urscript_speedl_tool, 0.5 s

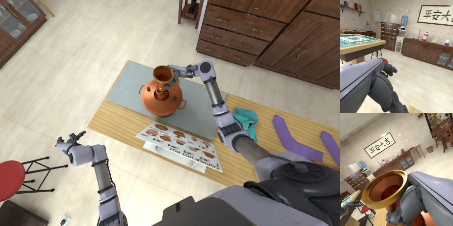R -40 573 356, -72 39 -58, -62 0 78, 51, tips 15 12 125, 23 78 125, 5 79 125, -12 43 56, -28 40 50. L -530 699 96, -26 72 64, 94 3 34, 96, tips 15 12 123, 26 -105 124, 5 -106 125, -16 -106 122, -40 -102 103. Base. Camera 869, 0 95 31, 100 0 0

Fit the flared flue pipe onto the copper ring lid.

speedl(in_tool([-0.001, 0.004, 0.008, 0.01, 0.00, 0.00]), a=5) # right
rq_move(159) # right
set_thumb([-0.002, -0.001, 0.000]) # right
set_index([0.000, 0.000, 0.000]) # right
set_middle([0.000, 0.000, 0.000]) # right
set_ring([0.000, 0.000, 0.000]) # right
set_little([0.000, 0.000, 0.000]) # right
speedl(in_tool([0.000, 0.000, 0.000, 0.00, 0.00, 0.00]), a=5) # left
rq_move(0) # left
set_thumb([0.000, 0.000, 0.000]) # left
set_index([0.000, 0.000, 0.000]) # left
set_middle([0.000, 0.000, 0.000]) # left
set_ring([0.000, 0.000, 0.000]) # left
set_little([0.000, 0.000, 0.000]) # left
set_base([0.000, 0.000, 0.000])
